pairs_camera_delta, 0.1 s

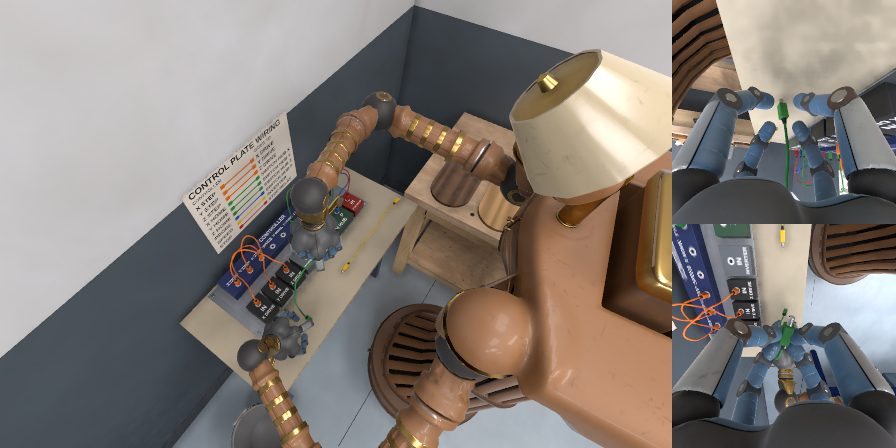R -53 91 952, 1 53 85, 17 83 -53, 11, tips 0 -16 176, 16 8 175, 3 15 175, -15 -5 175. L -126 360 1151, 34 4 94, -84 47 28, 43, tips 0 31 179, 32 0 179, 0 -31 179, -31 0 179. Base. Camera 1221, -1 -54 -84

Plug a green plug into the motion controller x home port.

R: position x=+0 y=+0 z=+0 grip=-11 thumb thumb_x=+3 thumb_y=+26 thumb_z=-19 index index_x=-34 index_y=-28 index_z=-28 middle middle_x=-19 middle_y=-36 middle_z=-30 ring ring_x=+34 ring_y=+25 ring_z=-28 | L: position x=+16 y=-12 z=+21 rotation rx=+0.5 ry=+2.9 rz=-0.1 grip=-1 thumb thumb_x=+0 thumb_y=+0 thumb_z=-1 index index_x=+0 index_y=-1 index_z=-1 middle middle_x=+0 middle_y=+0 middle_z=+0 ring ring_x=+0 ring_y=+0 ring_z=+0 | base forward=+0 left=+0 turn_left=+0.0
